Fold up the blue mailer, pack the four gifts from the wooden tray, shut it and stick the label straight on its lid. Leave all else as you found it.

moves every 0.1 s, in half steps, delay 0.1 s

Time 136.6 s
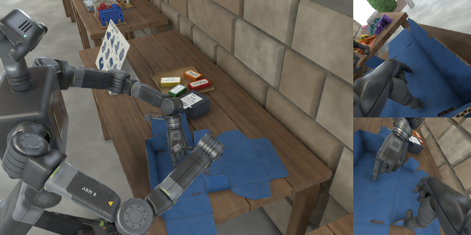C538 R512719458500600503515497599030t516516607i516578608m506544574r490540566l478539560e460684379 L481740487500600500485500599055t512502625i516407627m506456574r490460566l479461560e422686559

R407500441489524507500 L436504496i499489497
R407502441489524507500 L450512496t501504499
R407500443489522507500 L472518496
R407500441489522505500 L488522500
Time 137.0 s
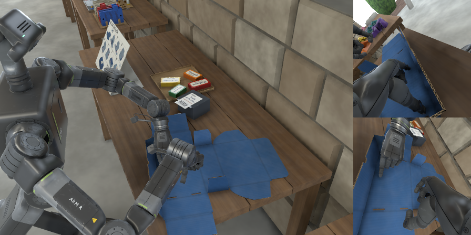C538 R493718445496600495532506595030t516516607i516578608m506544574r490540566l478539560e451684362 L469741486500600500485500599071t515511623i515394624m506456574r490460566l479461560e415688565

R407500441489524505500 L496518501
R407500443487524506500
R407500443487524506500 Lt502499500i501500500
R409502444487522506500e453464441
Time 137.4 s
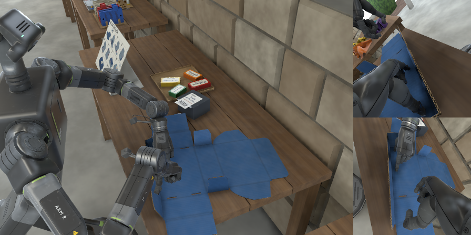C538 R474718433492599488547514587030t516516607i516578608m506544574r490540566l478539560e441681347 L469742486500600500485500599073t514513623i514394624m506456574r490460566l479461560e414688565

R411504444489522507500 Lt503499501
R414508444491520505500 Lt503498501i502501501
R437528456498512502500
R464550467504504497500
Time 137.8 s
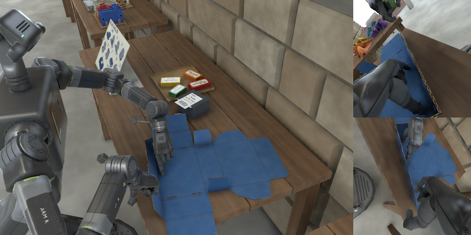C538 R455720421487598483559521578030t516516607i516578608m506544574r490540566l478539560e430673336 L469742486501600500485500599073t514513622i515394624m506456574r490460566l479461560e414688565

R488558480507498495500 Lt503497501
R499552490509496493500
R503532496 Li502500500
Lt504497501
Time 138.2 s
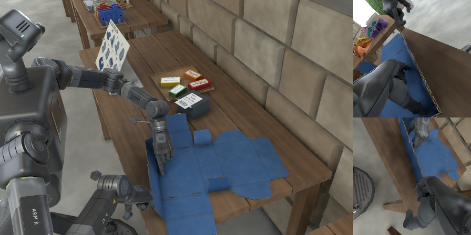C538 R453731417491599489559515580030t516516607i516578608m506544574r490540566l478539560e421668330 L469742486501600500485500599073t514513622i515395624m506456574r490460566l479461560e414688565

Lt504496501
hold
hold
Lt504495501
Li502499500
R503500504
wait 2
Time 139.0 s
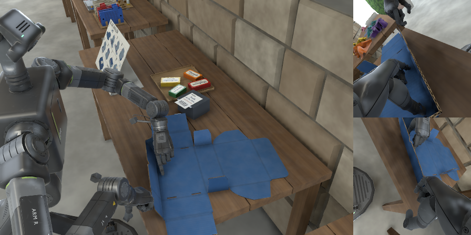C538 R453732417491599489559514580030t516516607i516578608m506544574r490540566l478539560e420668329 L469742486501600500485500599072t515512622i516393623m506456574r490460566l479461560e414688565

hold
Li501502501
hold
hold
Li501503501
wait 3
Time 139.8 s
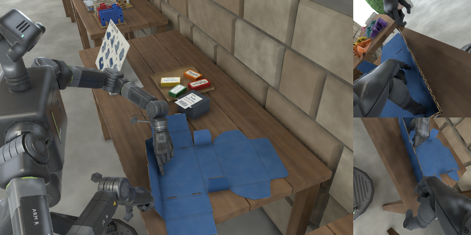C538 R453732418491599489559514580030t516516607i516578608m506544574r490540566l478539560e420669329 L469742486501600500485500599073t515513622i516393623m506456574r490460566l479461560e414688565

hold
Li500504502
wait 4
Li501503501
hold
hold
hold
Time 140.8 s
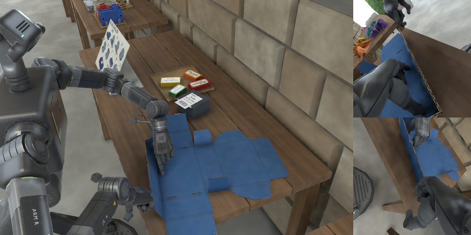C538 R453732418491599489559514580030t516516607i516578608m506544574r490540566l478539560e420669329 L469742486501600500485500599072t515513622i515395624m506456574r490460566l479461560e414688565

hold
hold
hold
hold
Li501502501
hold
hold
Li502502501
hold
hold
Li501503501
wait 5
Li501504502
hold
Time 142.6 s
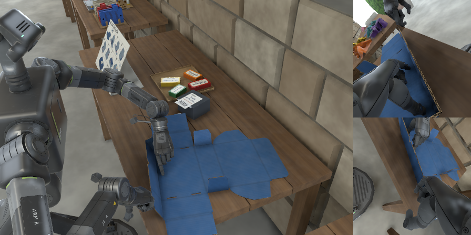C538 R453732418491599489559514580030t516516607i516578608m506544574r490540566l478539560e420669329 L469742486501600500485500599073t515513622i515394623m506456574r490460566l479461560e414688565

hold
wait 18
Li500503501
R508498501500502500500
R536500503500512498500
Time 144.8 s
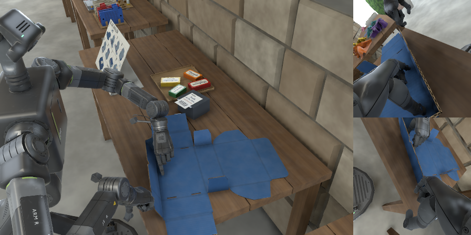C538 R453732418491599489559514580030t516516607i516578608m506544574r490540566l478539560e420669329 L469742486501600500485500599072t515513622i515395624m506456574r490460566l479461560e414688565

R562502504503524496500
R571502513504534497500 Li501503501
R565500525504538497500
R554500535503540494500
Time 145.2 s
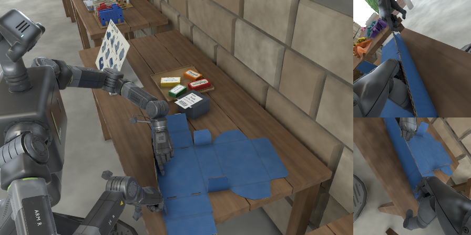C538 R463732418492599492570512570030t516516607i516578608m506544574r490540566l478539560e423673332 L469742486501600500485500599072t515513622i515395624m506456574r490460566l479461560e414688565

R545502542503540492500
R532502549505540491500
R524502551505538491500
R515502556503536490500
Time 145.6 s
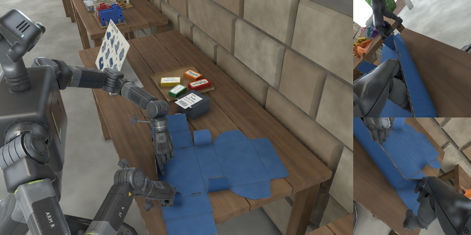C538 R473732426495600497587506548029t516516607i516578608m506544574r490540566l478539560e428686341 L469742486500600500485500599072t515513622i515395624m506456574r490460566l479461560e414688565

R509502558501530492500i500500499
R502500563501520494500e527550572
R498500560500504498500
R498500544500484500500
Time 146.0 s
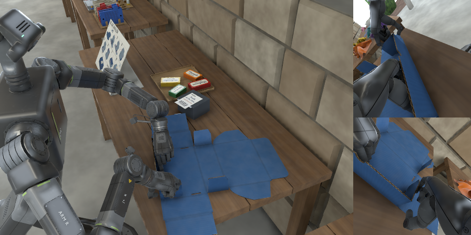C538 R475733438500600500596500528029t516516607i516578607m506544574r490540566l478539560e433699355 L469742486501600500485500599072t515513622i515395624m506456574r490460566l479461560e414688565

R499500526500468500500
R500498514500462500500i500500501 Li502501500
R499498510500462500500
R497498510500462500500
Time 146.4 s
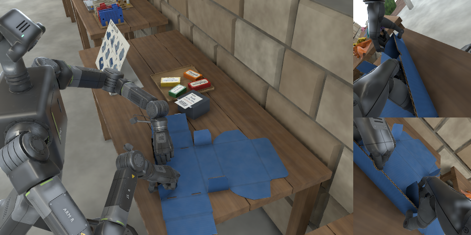C538 R475733445500600500589500545030t516516607i516578607m506544574r490540566l478539560e435698357 L469742486501600500485500599072t515513622i515395624m506456574r490460566l479461560e414688565

R495498509500462500500 Li501500500
R495498509500462500500 Li501499499
R495500509500464500500
R493500509500464500500t500501500 Li501498499
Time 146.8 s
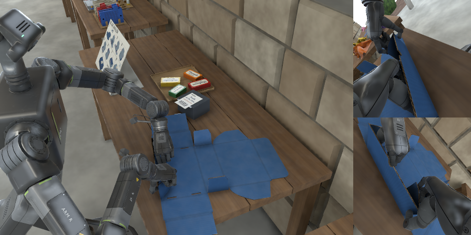C538 R474733446500600500574500567030t516516607i516578608m506544574r490540566l478539560e437694354 L469742486501600500485500599072t515513622i516395624m506456574r490460566l479461560e414688565

R493498507500464500500i500501500 Li501498499
R493498507500462502500 Li501497499
R493500507500462502500 Li501497498
R491498507500464500500
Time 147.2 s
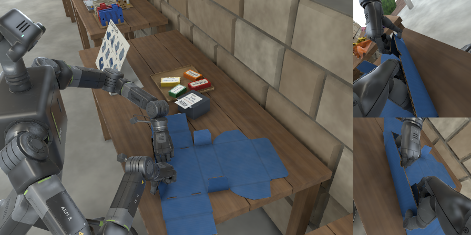C538 R472733448500600500554500584030t516516607i516578608m506544574r490540566l478539560e438690352 L469742486501600500485500599072t515513622i516394624m506456574r490460566l479461560e414688565

R491500505500464500500
R491498505500464500500 Li500497498
R493498505500466500500
R496498503500478500500i500500499
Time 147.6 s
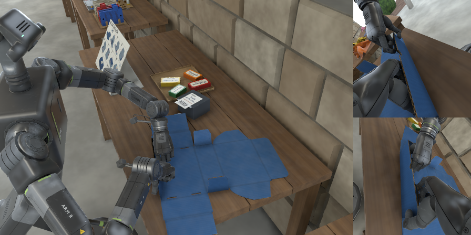C538 R470733449501600500531500595030t516516607i516578608m506544574r490540566l478539560e441687351 L469742486500600500485500599072t515512622i515394623m506456574r490460566l479461560e414688565

R500500502500496502500 Li501496498
R504500501500516502500
R508498499500532500500t498500499i500499500 Li501496498
R510498497500538500500 Li501496498
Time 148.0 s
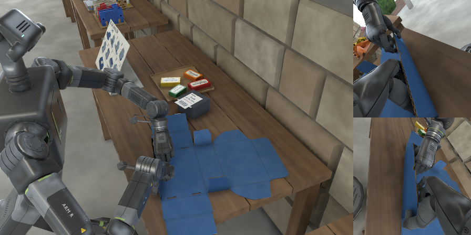C538 R470733449500600500526500596030t517516607i516578607m506544574r490540566l478539560e441686352 L469742486500600501485500599072t515512622i515393623m506456574r490460566l479461560e414688565

R510500497500540500500 Li501496498
R511500495500540500500
R509498493500540500500e494512503 Li501495498
R509500493498540500500
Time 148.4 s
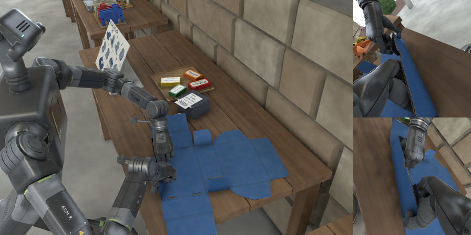C538 R472733448500600500552500585030t516516607i516578607m506544574r490540566l478539560e439690352 L469742486500600501485499599072t515512622i515393623m506456574r490460566l479461560e414688565

R507492493498536500500
R505466495500524500500
R505440493i500499501
R515436480500492498500 Li501497498
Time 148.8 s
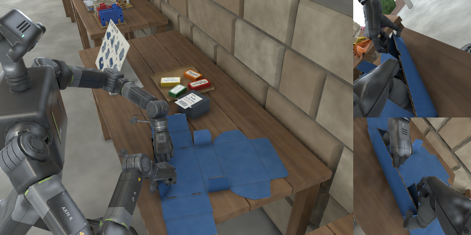C538 R473730447500600500572500570030t516516607i516578607m506544574r490540566l478539560e438692353 L469742486500600501485499599073t515512622i515392623m506456574r490460566l479461560e414688565

R529446465502480498500
R540470453502470498500i500501500
R547486446504464499500t501500500
R550496444504462499500
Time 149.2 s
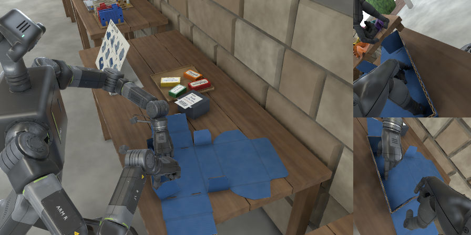C538 R478720440501600501563498578029t515516607i516577608m506544574r490540566l478539560e439682347 L469742486500600501485499599072t515512622i515393623m506456574r490460566l479461560e414688565

R550498442506462497500
R546506441506462497500 Li500496498
R540514439504462497500
R532526438504462499500
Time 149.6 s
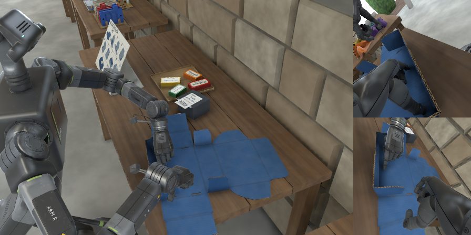C538 R488720428502600505540494591030t516516607i516578608m506544574r490540566l478539560e435675340 L469742486500600501485499599072t515512622i515393623m506456574r490460566l479461560e414688565

R526538437504460499500
R525546435504460499500
R520548436504462499500 Li501496498
R518552440504464499500 Li501496498
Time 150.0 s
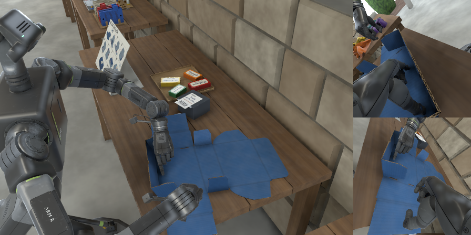C538 R495727415501600509514491599030t516516607i516578608m506544574r490540566l478539560e434675339 L469742486500600501485499599072t515512622i515393623m506456574r490460566l479461560e414688565

R514556451504468501500 Li501496498
R510556471502480500500 Li501496498
R505546491
R500526500
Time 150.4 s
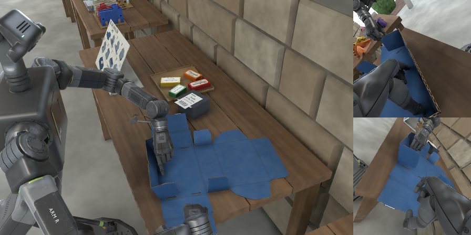C538 R498738405499599513493487599030t516516607i516578608m506544574r490540566l478539560e435680343 L469742486500600501485499599072t515512622i515393623m506456574r490460566l479461560e414688565

hold
hold
Li500495497
hold
hold
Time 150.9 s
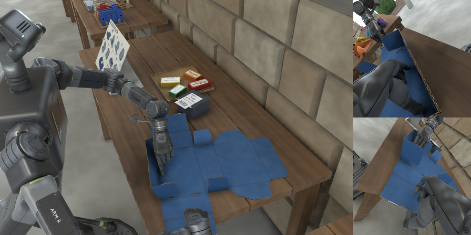C538 R498742405499599512493488599030t516516607i516578608m506544574r490540566l478539560e435682344 L469742486500600501485499599073t515512622i515393623m506456574r490460566l479461560e414688565

hold
hold
Li501495497
hold
R500500502
hold
hold
hold
hold
hold
hold
hold
hold
hold
hold
hold
hold
hold
hold
hold
hold
hold
hold
Li501495497
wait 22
Li500495497
hold
hold
hold
hold
hold
hold
hold
hold
hold
hold
hold
R502510498510500501500
R503520496522500501500
R500522498524500501500
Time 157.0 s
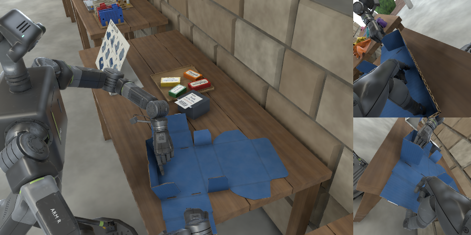C538 R498743405499599515493485599030t516516607i516578608m506544574r490540566l478539560e435683344 L469742486500600501485499599072t515512622i515393623m506456574r490460566l479461560e414688565

R499516504520498503500 Li501495497
R498508514512498502500
R497502520
R497496522e502496500
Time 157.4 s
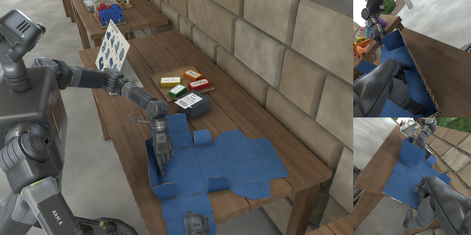C538 R498746406497596528492471595030t516516607i516578608m506544574r490540566l478539560e435687346 L469742486500600501485499599073t515512622i515393623m506456574r490460566l479461560e414688565

R497492520
R498478512504500501500
R497464506508500501500
R497448504512502502500
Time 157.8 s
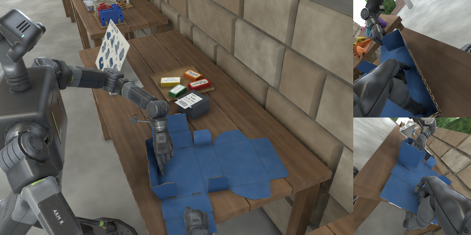C538 R497745409497595530492470595030t516516607i516578608m506544574r490540566l478539560e435686346 L469742486500600501485499599073t515512622i515393623m506456574r490460566l479461560e414688565

R497440510512500502500
R498432518512500500500
R496428528510500501500
R493430537506500501500
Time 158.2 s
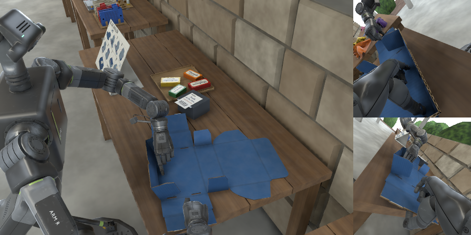C538 R497733411497593538492462592030t516516607i516578608m506544574r490540566l478539560e434684344 L469742486500600501485499599073t515512622i515393623m506456574r490460566l479461560e414688565

R492436547e509480495
R491446555498500500500t499500500
R489456557494500499500
R488464559490500499500
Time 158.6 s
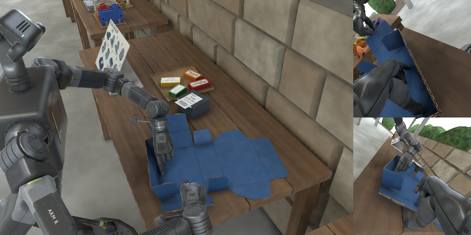C538 R495720420497592539493461592030t516516607i516578608m506544574r490540566l478539560e435680343 L469742486500600501485499599073t515512622i515393623m506456574r490460566l479461560e414688565

R491470557490500499500
R491474553
R493480541496500499500
R500490500490500499500t501500500
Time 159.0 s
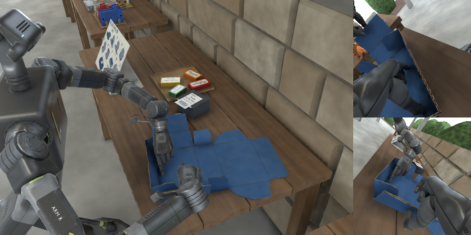C538 R493714431498594534492466594030t515516607i516578608m506544574r490540566l478539560e439679346 L469742486500600501485499599073t515512622i515393623m506456574r490460566l479461560e414688565

R508500455482500500500
R514508423478500499500
R515510413476500499500
R514502421480500497500e491472479
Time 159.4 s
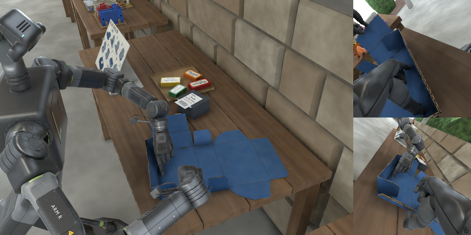C538 R494714424498597524492476597030t516516607i516578608m506544574r490540566l478539560e440676344 L469742486500600501485499599073t515512622i515392623m506456574r490460566l479461560e414688564

R516490440486500498500e494472483 L496514501
R528486484490498497500 L498500502498498502500
R544486532493496493500 L506488501
R560486564491496491500 L531486494498498500500
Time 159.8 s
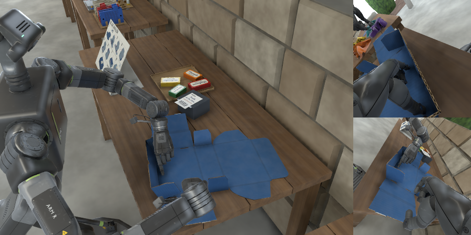C538 R499713412500599513492487599030t516516607i516578608m506544574r490540566l478539560e439672342 L469742486500600501485499599072t516511623i515392623m506456574r490460566l479461560e414688565

R567482573489496489500 L556488487t499500500i500499499e540490471
R569482578490494487500 L569494485t497503500i499502501
R567484577492494487500 L569498483i499502501
R565492577492494487500 L563500484
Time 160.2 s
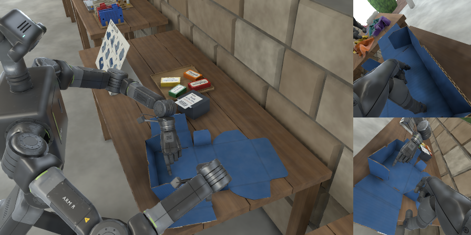C538 R512710425506600507487494599030t516516607i516578608m506544574r490540566l478539560e453673356 L478740484500600500484500599070t517510623i516394623m506456574r490460566l479461560e421687560

R558506578493496489500 L552504487
R545528574495498491500 L529514494
R529546568 L508520497
R517546555 L498514500
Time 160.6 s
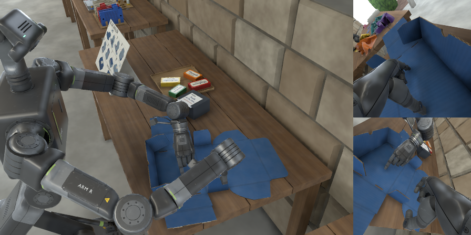C538 R525712441513599502484500599030t516516607i516578608m506544574r490540566l478539560e463673374 L489741481499600500484500599072t516512623i515395624m506456574r490460566l479461560e427687551

R509538539e509506539 L498514502
R505522521 Lt499498501
hold
Lt498497501
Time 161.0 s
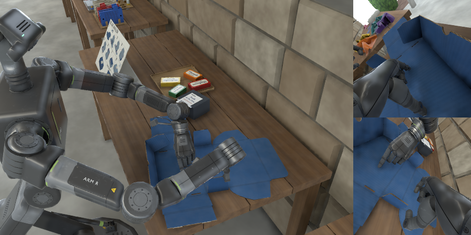C538 R528720449514599502484500599030t516516607i516578608m506544574r490540566l478539560e465674383 L490742480500600500484500599073t516514623i515395624m506456574r490460566l479461560e427687550

hold
Lt497497501
hold
Lt497496501i500498499
R498498498
Lt496496501i499497499
L496514503t496495501
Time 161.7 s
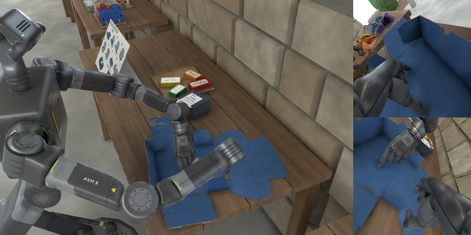C538 R528720449514599502484500599030t516516607i516578608m506544574r490540566l478539560e465674383 L490742480500600500484500599073t516514623i516396624m506456574r490460566l479461560e427687550

hold
hold
hold
R500516500500498500500t500505500i500496500 L496514501t496495501
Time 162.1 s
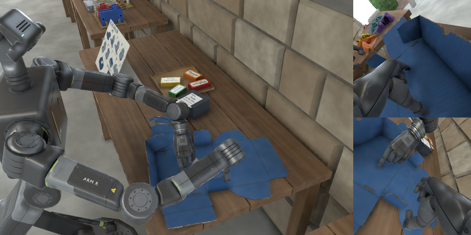C538 R528720449514599502484500599030t516516607i516578608m506544574r490540566l478539560e465675382 L489742481500600500484500599073t515513623i515394624m506456574r490460566l479461560e427687550

R498534500
R498546500i501495500 L494516501
R498546500t501503499i501495499 Lt497494501
R498544500i501495500 L496518501
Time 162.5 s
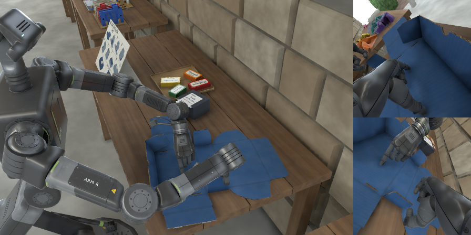C538 R528726449514599502483500599024t516520607i516574608m506544574r490540566l478539560e464677384 L489742481500600500484500599073t515513622i515394623m506456574r490460566l479461560e427687551

R498538500t500502500i500495500
R500522500i500495500
R500508500t500503500i500495500 L496518499
Rt501504500i501495500 Lt498494501
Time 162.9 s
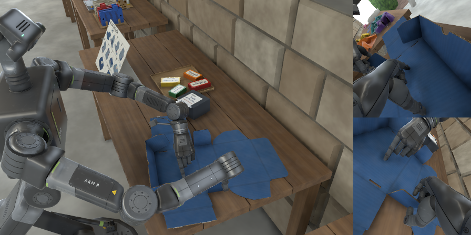C538 R528734449514599502483500599018t516523607i517568608m506544574r490540566l478539560e463680385 L489742481500600500484500599073t515513622i515393623m506456574r490460566l479461560e427687551

Rt501504500i501495500 Li501500500
Rt501504500i501495500 Lt498495501
Rt500503500i500495500
Rt500503500i500495500
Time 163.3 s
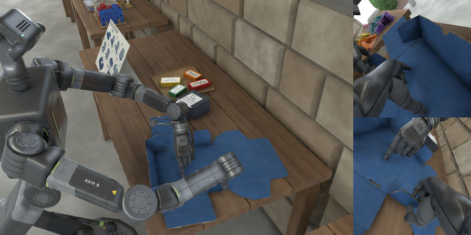C538 R528734449514599502483500599010t517527607i518562608m506544574r490540566l478539560e463680385 L489742481500600500484500599072t515512623i515394623m506456574r490460566l479461560e427687550

Rt500504500i500495500
Rt500504500i501495500
Rt500504500i501495500
Rt500500499
